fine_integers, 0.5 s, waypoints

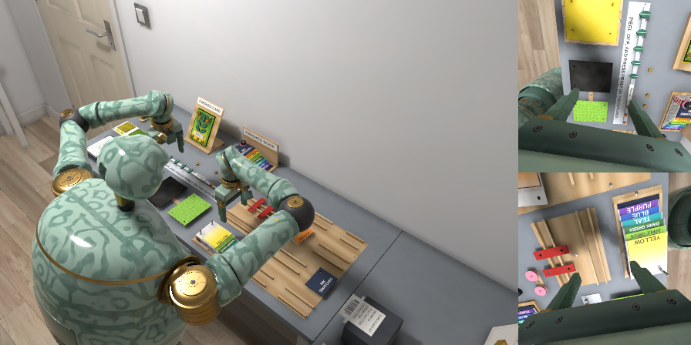R 474 10 81, 0 -1 -100, -100 -1 0, 88. L 463 306 161, 1 0 -100, 99 -16 1, 88. Base. Camera -183 -674 1096, 56 49 -67, 66 -75 0
47436,978,8127,22275,-22005,63,8758,46259,30603,16092,23875,20408,117,8758,0,0,0

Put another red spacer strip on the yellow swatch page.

58376,1198,6286,22187,-22108,73,8758,46263,30640,16088,23875,20407,112,8758,-2,11,-2
